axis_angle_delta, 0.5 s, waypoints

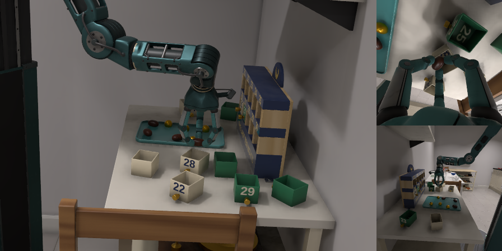R 473 154 79, 1 1 -100, 46 -89 -1, 24, tips 0 -20 153, 17 10 152, -19 11 152. Base. Camera 1025 -971 583, -43 83 -35, 87 48 7

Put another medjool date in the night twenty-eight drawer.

position: 0.2 -2.2 0.0; rotation: -0.01 0.03 -1.00 26.0; gripper: 1.0; thumb: 0.0 0.7 -0.3; index: -0.6 -0.4 -0.3; middle: 0.6 -0.6 -0.3
base: 0.0 0.0 0.0
